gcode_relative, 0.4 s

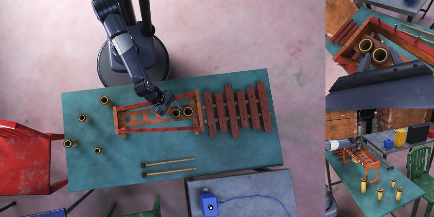R 496 237 201, 50 57 -65, 75 -66 0, 55. Base. Camera 587 160 1306, -11 2 -99, 13 99 0

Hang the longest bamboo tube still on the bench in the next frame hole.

G91 G1 X-0.7 Y-1.9 Z17.4
